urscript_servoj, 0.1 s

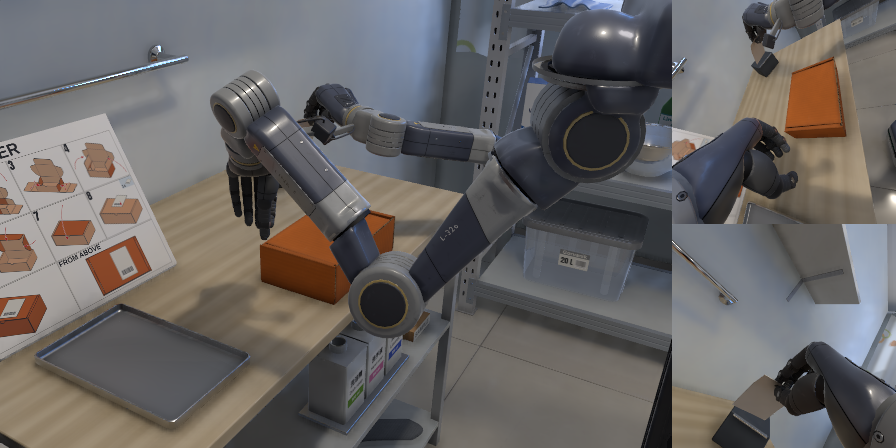R joints 24 42 -65 80 -51 -67 81, 687 -196 971, 74 -36 -57, 51 -26 82, 0, tips 15 39 123, 22 50 125, 4 52 124, -12 49 121, -28 49 109. L joints 24 45 -17 88 45 -109 -44, 518 206 927, -5 7 -100, -54 84 8, 30, tips 15 -25 124, 21 -69 125, 4 -70 125, -12 -70 122, -28 -72 109. Torso joints 542. Base. Camera -32 956 1372, 45 -79 -43, -86 -50 2
servoj([0.4161, 0.7400, -1.1281, 1.3978, -0.8822, -1.1671, 1.4201]) # right
rq_move(255) # right
set_thumb([0.015, 0.039, 0.123]) # right
set_index([0.022, 0.050, 0.125]) # right
set_middle([0.004, 0.052, 0.124]) # right
set_ring([-0.012, 0.049, 0.121]) # right
set_little([-0.028, 0.049, 0.109]) # right
servoj([0.4139, 0.7817, -0.2919, 1.5310, 0.7776, -1.9099, -0.7654]) # left
rq_move(176) # left
set_thumb([0.015, -0.025, 0.124]) # left
set_index([0.021, -0.069, 0.125]) # left
set_middle([0.004, -0.070, 0.125]) # left
set_ring([-0.012, -0.070, 0.122]) # left
set_little([-0.028, -0.072, 0.109]) # left
set_torso([0.542])
set_base([0.000, 0.000, 0.0000])

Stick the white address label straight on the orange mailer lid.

servoj([0.4668, 0.6571, -1.1985, 1.5522, -0.9020, -1.1595, 1.3636]) # right
set_thumb([0.016, 0.044, 0.121]) # right
set_index([0.021, 0.046, 0.123]) # right
set_middle([0.004, 0.049, 0.123]) # right
set_little([-0.027, 0.049, 0.109]) # right
rq_move(175) # left
set_thumb([0.015, -0.024, 0.124]) # left
set_middle([0.004, -0.069, 0.125]) # left
set_ring([-0.012, -0.071, 0.122]) # left
set_base([0.000, 0.000, -0.0002])
